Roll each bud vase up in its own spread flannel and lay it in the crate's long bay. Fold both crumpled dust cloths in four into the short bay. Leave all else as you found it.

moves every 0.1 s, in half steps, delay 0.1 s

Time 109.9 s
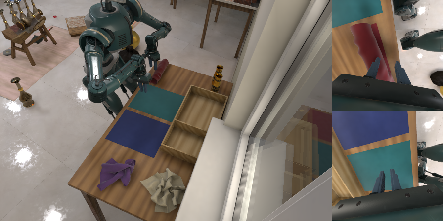C549 R480745504516598494409517536016e430690444 L491761581510599496432509573041e507726652

L502476499
L502472499501498502500e519480493
L502480501
hold
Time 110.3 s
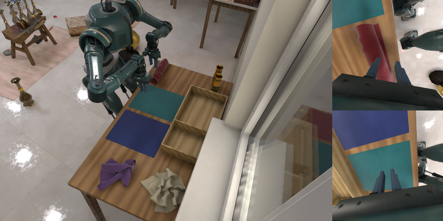C549 R480745504516598494409518536016e430690444 L492757581509600497431508572041e510723651

hold
hold
L505496497502494507531e511486497
L511492497507486512500e522470494
L518494496510480517500e522466494
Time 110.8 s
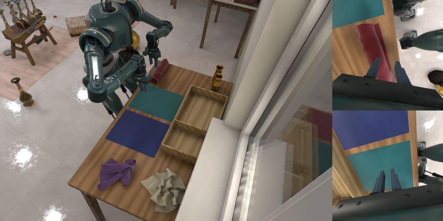C549 R480745504516598494409517536016e430690444 L492756581506600498429505570048e512720650

L519498497511478520500e518470495
L521502498511476522500e512480495
L522502496513476522500e512482493
L522502496513476522500e512478493
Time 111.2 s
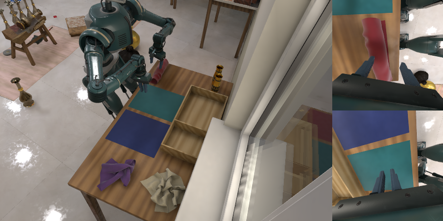C549 R480745504516598494409517536016e430690444 L497756580490599506418489557072e515715648

L522502496511478522500e510482492
L520502495511478520500e510484494
L520502495511478520500e511482491
L522508494510480517500e506490491
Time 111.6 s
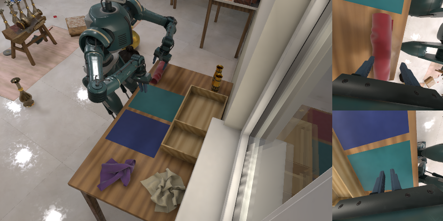C549 R480745504516598494409517536016e430690444 L501756579473596511413471540072e518711647

L521514493507484512500e503500490
L512520495504492507500
L505526497
L498530501
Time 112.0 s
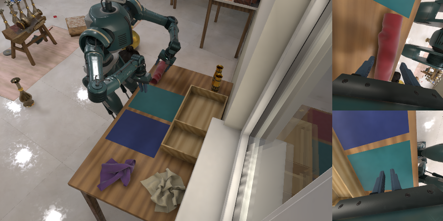C549 R480745504516598494409517536016e430690444 L505758578464593512413462530072e518711645

L493530504
L491526504
L489524503
L491520502
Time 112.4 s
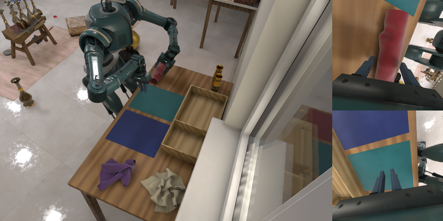C549 R480745504516598494409517536016e430690444 L503765579464593513413462531072e516715646

L495514503500498500500
hold
hold
hold
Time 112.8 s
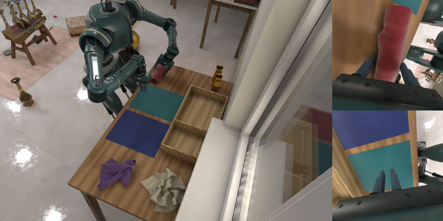C549 R480745504516598494409517536016e430690444 L502768579464593512412462530072e516716646

L501500498500500500494
hold
L500500500500500500494
L500500500500500500494
hold
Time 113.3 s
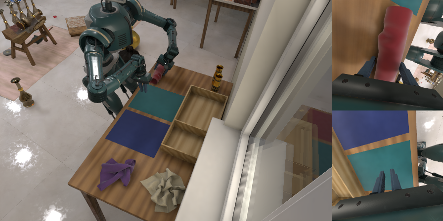C549 R480745504516598494409517536016e430690444 L502768579464593512412462530061e516716646

L500500500500500500494
hold
L500500500500500500494
hold
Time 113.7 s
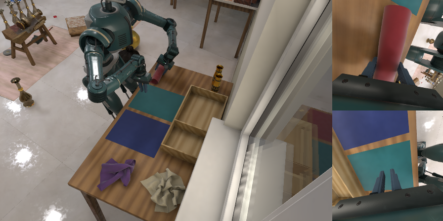C549 R480745504516598494409517536016e430690444 L502768579464593512412462530054e516716646

L500500500500500500494
hold
L500500500500500500494
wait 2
L502498501499500498500
L502498499498500493500
